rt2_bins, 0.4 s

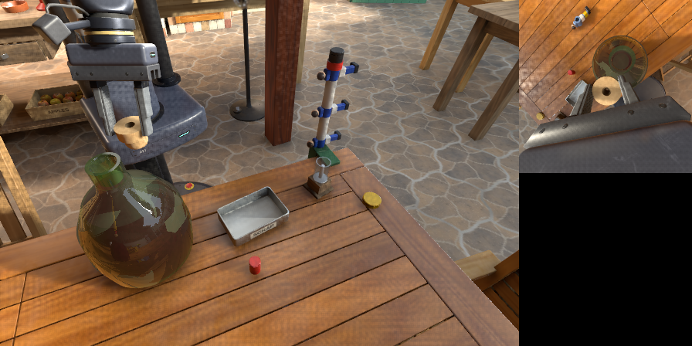R 383 -67 316, 29 -23 -93, -64 -77 -1, 47. Camera 799 -119 588, -55 41 -72, 61 80 -1

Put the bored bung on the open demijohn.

0 121 116 137 127 129 117 168
